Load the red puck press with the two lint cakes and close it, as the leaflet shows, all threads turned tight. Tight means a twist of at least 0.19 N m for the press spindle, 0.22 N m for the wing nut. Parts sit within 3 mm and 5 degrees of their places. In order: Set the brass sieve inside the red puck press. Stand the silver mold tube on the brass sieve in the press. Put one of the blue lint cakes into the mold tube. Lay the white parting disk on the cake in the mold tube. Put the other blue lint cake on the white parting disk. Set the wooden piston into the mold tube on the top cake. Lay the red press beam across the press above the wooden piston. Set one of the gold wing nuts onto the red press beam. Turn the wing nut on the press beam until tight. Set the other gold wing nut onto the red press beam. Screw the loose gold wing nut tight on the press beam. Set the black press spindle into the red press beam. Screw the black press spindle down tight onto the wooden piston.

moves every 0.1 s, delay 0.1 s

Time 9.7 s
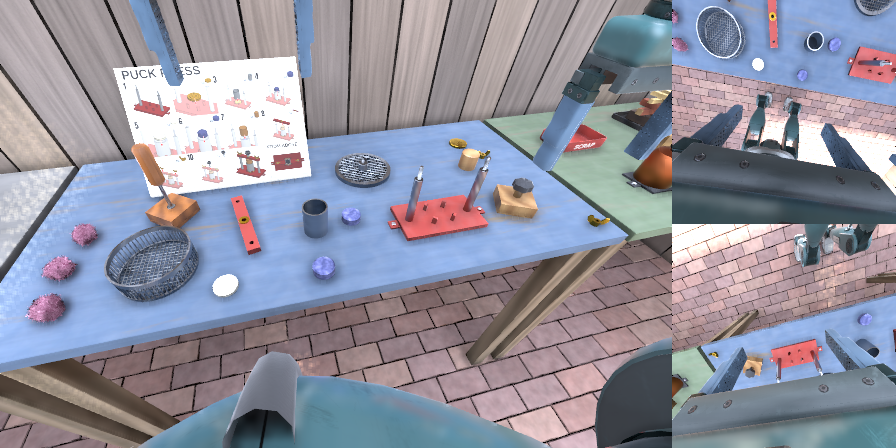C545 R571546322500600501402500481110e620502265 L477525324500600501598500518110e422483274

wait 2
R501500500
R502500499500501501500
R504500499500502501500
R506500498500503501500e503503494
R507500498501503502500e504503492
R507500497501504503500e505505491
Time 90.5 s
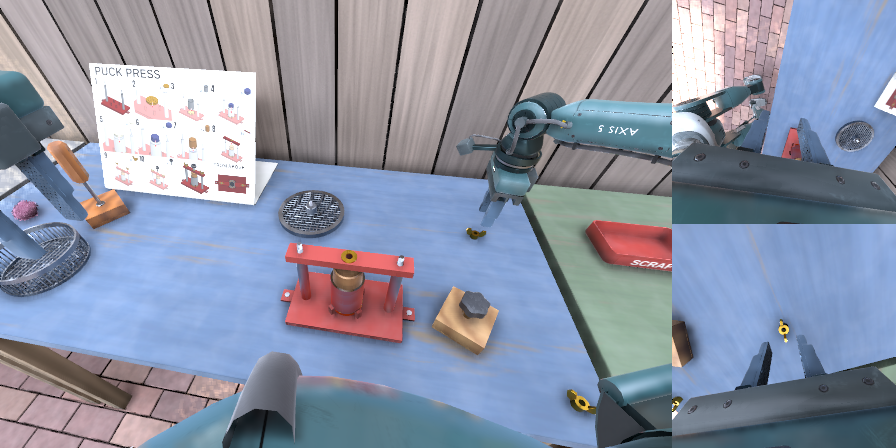C545 R578607360500600500528500596036e613532297 L429551297500600501516499599040e374517253

L454489489
L465491492
L478494495
L489497498
L496499499499500500500
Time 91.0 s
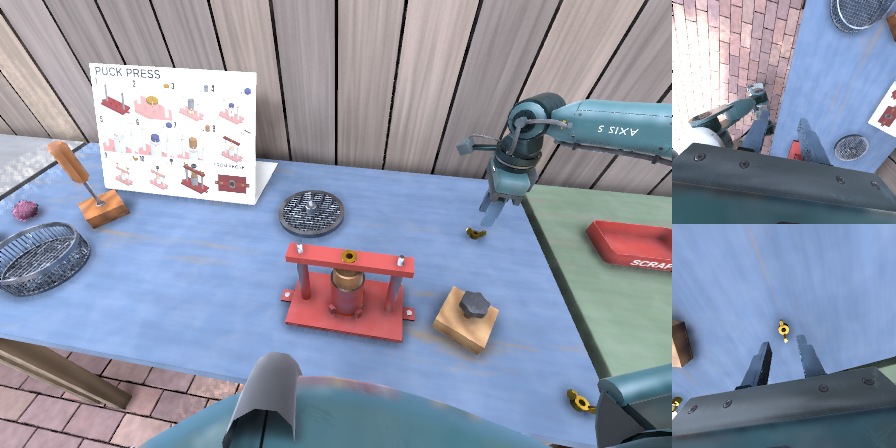C545 R578606360500600500528500596036e613532297 L411546292500600501516499599040e368523239

hold
hold
R499506500
R499512501
R499519501
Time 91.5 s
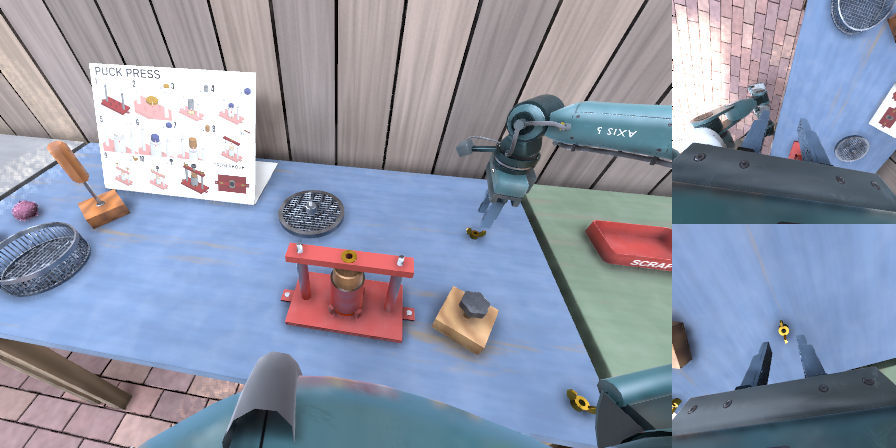C545 R578608360500600500528500596036e613532297 L410546292500600500516500599040e368523239

R499522501
R499522500
R499519500
R499516500
R500513500
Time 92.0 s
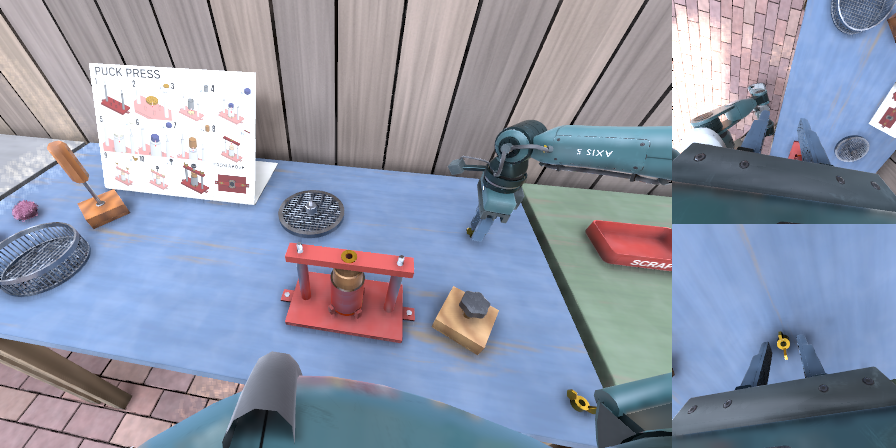C545 R577619361500600500528500596036e611535299 L410546292500600500516500599040e368523239

R500507500
hold
R500500500
R500500500500499500474
hold
R500500500500500500500
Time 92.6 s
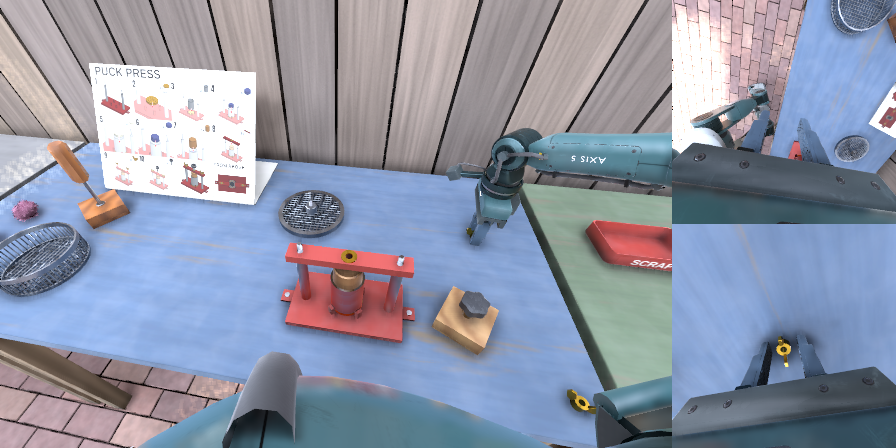C545 R577621361500600500527500596034e611537300 L410546292500600500516500599040e368523239

hold
hold
hold
R500500500500500500493
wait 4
R499491500
R496480498
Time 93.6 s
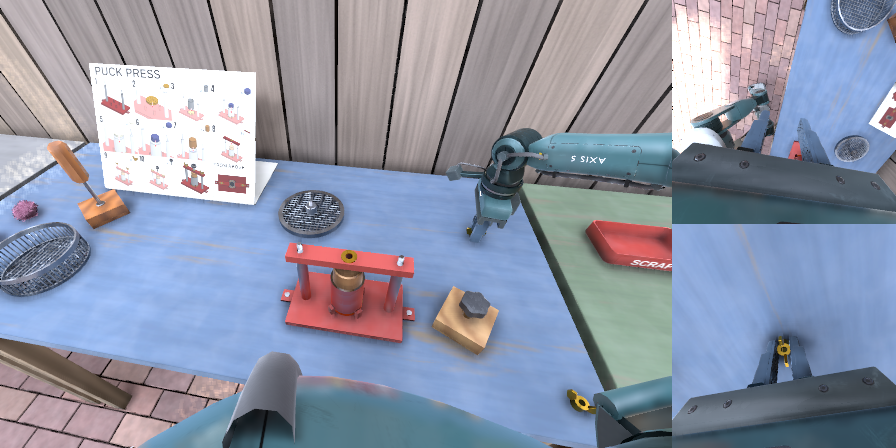C545 R577621361500600500527500596017e611537300 L410546292500600500516500599040e368523239

R485471493500498500500e501486498
R472469487500497500500
R461471482500496500500 L500501500
R456475479499496500500
R454477478499495500500
